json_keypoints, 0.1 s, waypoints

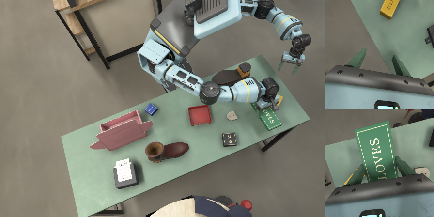R 677 -57 96, 29 -17 -94, -49 -87 0, 84. L 640 266 87, 11 -32 -94, -94 -33 0, 75. Base. Camera 640 -754 1376, -33 26 -91, 78 62 -10
{"right": {"points": [641.9, -36.8, 209.4, 702.5, -11.6, 96.3, 651.8, -102.3, 96.7]}, "left": {"points": [626.7, 304.8, 199.8, 595.2, 250.2, 87.2, 684.9, 281.7, 87.0]}, "base": [0.0, 0.0, 0.000]}

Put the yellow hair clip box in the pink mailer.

{"right": {"points": [640.3, -36.5, 209.3, 701.7, -12.3, 96.8, 652.2, -101.5, 97.0]}, "left": {"points": [625.5, 304.9, 199.9, 594.7, 250.2, 87.2, 684.2, 282.1, 87.2]}, "base": [0.0, 0.1, -0.003]}
